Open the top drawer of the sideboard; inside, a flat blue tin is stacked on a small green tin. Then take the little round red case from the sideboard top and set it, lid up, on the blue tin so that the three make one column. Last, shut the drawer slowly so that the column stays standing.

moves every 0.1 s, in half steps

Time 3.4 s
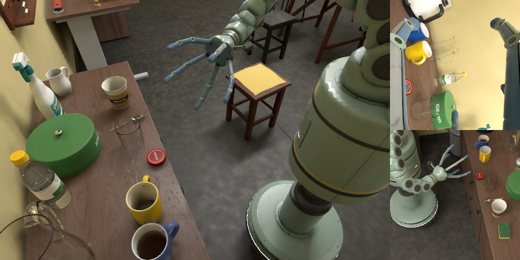C548 R496596382447507415417472549182t500400692i595469692m559581692r441581692l405469692e564546449

hold
R501506498501500498500t500506500i494502500m497495500r503495500l506502500
R502514496500502496500t500512500i489504500m493491500r507491500l511504500
R503532490501504489500t500511500i489503500m493491500r507491500l511503500
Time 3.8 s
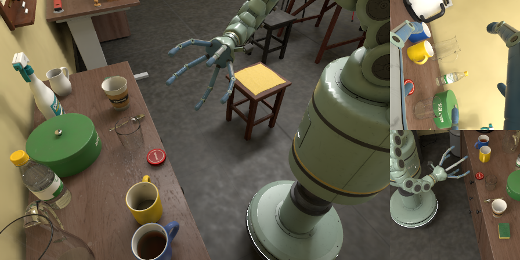C548 R496598382447508416417474550168t500410692i585472692m553573692r447573692l415472692e564546449

R506552485502506483500t500508500i490503500m494491500r506491500l510503500
R508572482504508477500t500505500i490503500m494491500r506491500l510503500
R511586476506510473500t500505500i490503500m494491500r506491500l510503500
R511596476507512470500t500506500i490503500m494491500r506491500l510503500
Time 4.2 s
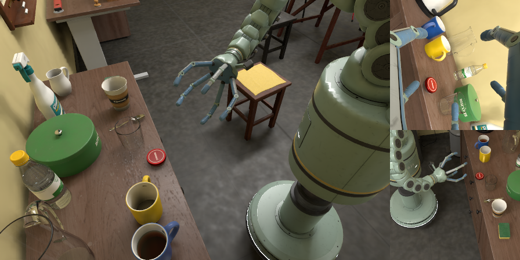C548 R498615378444520420417487555144t500418692i573476692m545562692r455562692l427476692e565552448

R509596475506512469500t500508500i490503500m494491500r506491500l510503500
R507596474506512469500t500508500i490503500m494491500r506491500l510503500
R506596473507512467500t500509500i489503500m493491500r507491500l511503500
R502598476508512468500t500509500i496501500m497496500r503497500l504501500
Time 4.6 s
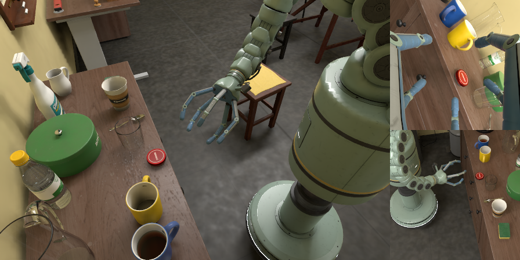C548 R499637372443536426422504562117t500430692i559481692m536550692r464550692l441481692e564561444

R497598476508510468500t500509500i496501500m497496500r503496500l504501500e455530473
R493596476507512467500t500509500i497501500l503501500e444530469
R492598477507512467500t500502500i492503500m495493500r505493500l508503500
R487596479507512467500t500514499i475508497m485479497r515479497l525508497
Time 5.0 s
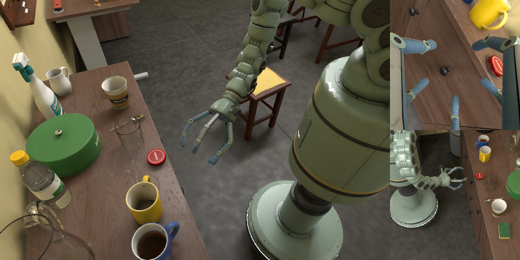C548 R498660368448551432429518568101t500439692i552483692m532544692r468544692l448483692e553569437

R481596480508512468500t500502500i501500500m501501500r499501500l499500500
R478588481506512472500
R479572484506512476500t500495500
R482554490505508482500
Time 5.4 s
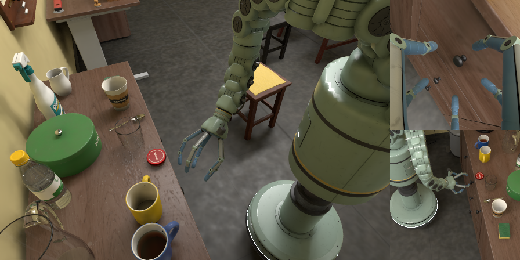C548 R494678364454563438439529574104t500441692i555482692m534547692r466547692l445482692e538576423

R488536493504506489500
R490518497504504493500
hold
hold
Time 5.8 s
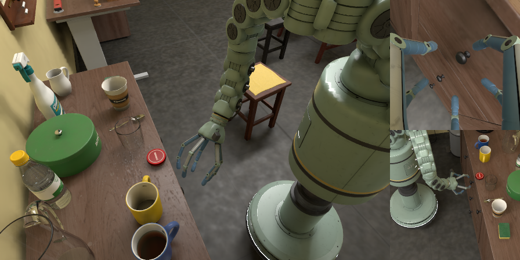C548 R493682364456566440442530576104t500441691i556482692m534547692r466547692l444482692e533578418

Rt500501500
R494504494t500506500i494502500m497495500r503495500l506502500
R487512486t500512500i489504500m493491500r507491500l511504500
R476520478t500512500i489504500m493490500r507490500l511504500
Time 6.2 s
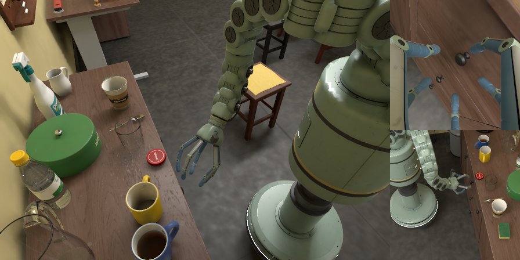C548 R491684362456567440442530576087t500451692i547485692m529540692r471540692l453485692e531579416

R468524471t500512500i489504500m493490500r507490500l511504500
R470526467t500511500i488504500m493490500r507490500l512504500
R474522472t500512500i488504500m493490500r507490500l512504500
R478518479t500512500i488504500m492490500r508490500l512504500
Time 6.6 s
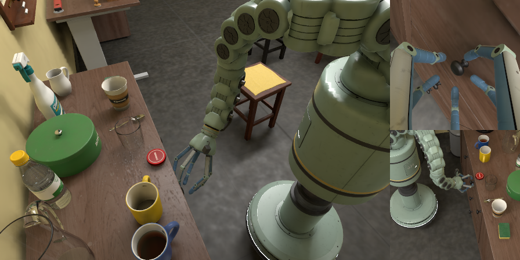C548 R484689356456567439442531575056t500467692i533489692m520528692r480528692l467489692e524584406

R485516485t500512500i488504500m492490500r508490500l512504500
R491512491t500512500i488504500m492490500r508490500l512504500
R495506493499502502500t500512500i488504500m492489500r508489500l512504500
R498502495t500505499i493502498m496494498r504494498l507502498
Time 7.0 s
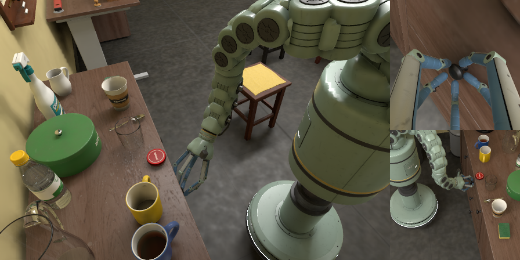C548 R482691354456566440442530576031t500479693i520493693m512517693r486519693l483494692e522586401

Rt500514493i480507490m487482490r513482490l519506491
R503502499t500526487i465511481m478470481r523468480l531510483
R510500503t500529486i462512479m476468479r526465478l529510483
R522500510t500531485i459513476m475465476r528462475l532510481
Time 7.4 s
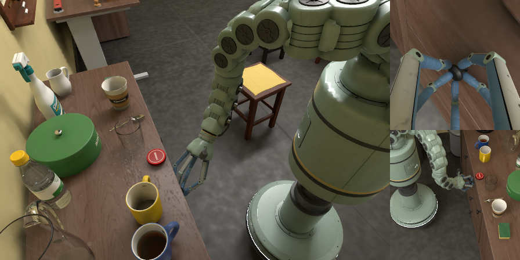C548 R482691353455566440442530576028t500480690i518494691m511515691r487518691l491497687e522587401

R535500515
R552500522l531510482
R563500526i459513477
R570500530
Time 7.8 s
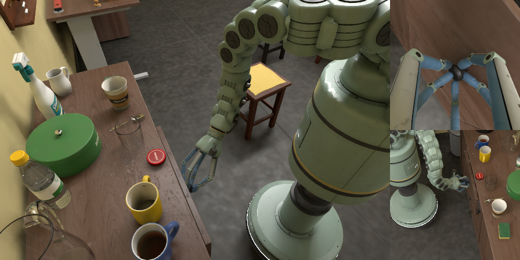C548 R491691357456566440442530576027t500481690i517494691m511515691r487518691l491497686e527586406

R574500532
R577500531
R577500531
R577500531
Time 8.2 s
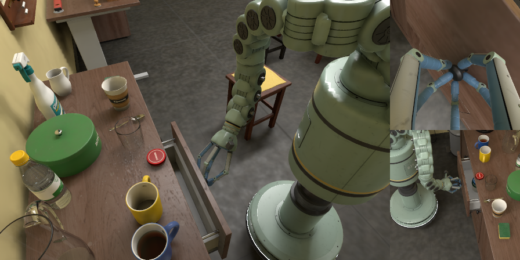C548 R505691363456566440442530576027t500481690i517494691m511515691r487518691l491497686e538587415

R577500531
R578500532
R578500532
R578500532
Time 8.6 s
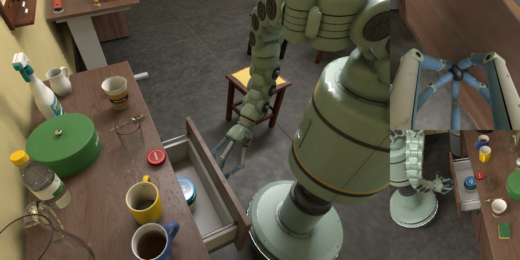C548 R520691369456566440442530576027t500481690i517494691m511515691r487518691l491497686e552587425

R577500531
R572500531
R570500530
R565500527
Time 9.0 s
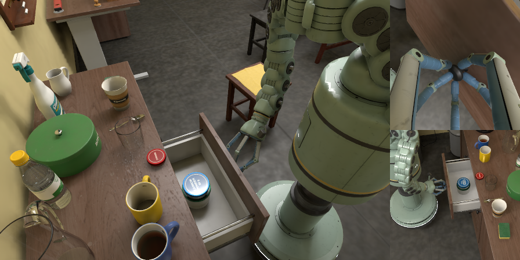C548 R532691374456566440442530576027t500481690i517494691m511515691r487518691l491497686e566588435

R555500524
R540500518
R530502512
R520502509
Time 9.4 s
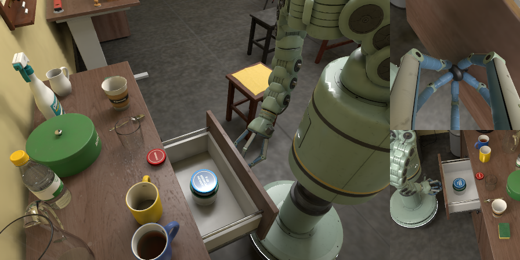C548 R539691377456566440442530576027t500481690i517494691m511515691r487518691l491497686e574588439

hold
R511500506
hold
Rt500529486i461513478m476467478r526464477l529509484
Rt500514494i480506491m488483491r513482491l515505493
R513500505t500499500i500500501m500500501r500500501l500500501e518504512
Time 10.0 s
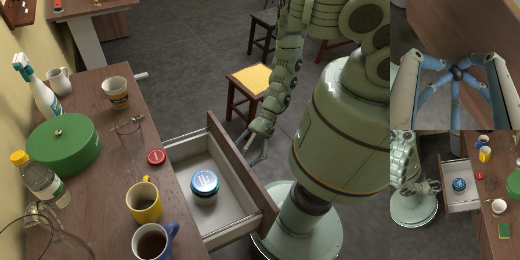C548 R539691377456566440442530576028t500480690i518494691m511515691r487518691l491497686e574588439

R515500506i501500500m500501500r500501500l499500500e520506518
R515502506t500499500i500500499m500500499r499501500l497499500e517504514
R513500509t500497500i499500498m499499498r499501499l496499500e519500515
R517494514t500496501i500500499m499498498r498503500l496499501e530494521
